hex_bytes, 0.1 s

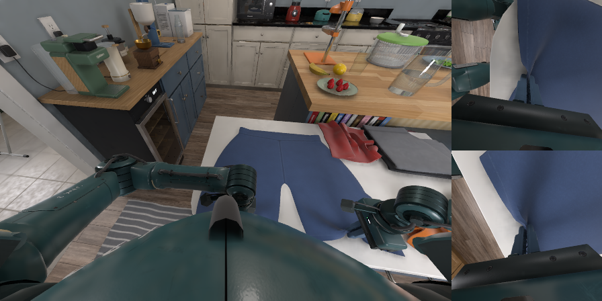R 377 500 112, 0 100 0, 14 0 99, 4. L 34 497 161, 0 100 -1, 15 1 99, 4. Base. Head 0 49. Camera 1315, 0 75 66, 100 0 0

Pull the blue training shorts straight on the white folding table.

8007E47DA80D7FE818C557F97D47F47F37FB7E2C66800800800800800
